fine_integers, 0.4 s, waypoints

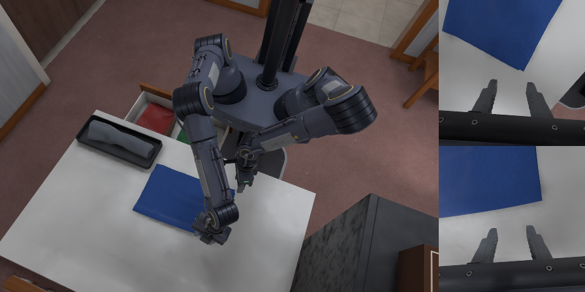R 603 -9 883, 15 -18 -97, 11 98 -16, 44. L 388 37 902, 18 0 -98, -90 -41 -16, 44. Base. Camera 808 71 1940, -45 -13 -88, -36 93 5
60321,-883,88330,1464,29628,-2581,4367,38815,3656,90161,-25555,16467,-2298,4410,0,0,0

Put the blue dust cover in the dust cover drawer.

57879,2090,89707,-632,31873,-632,4367,38808,3626,90139,-25555,16468,-2292,4410,17,14,0
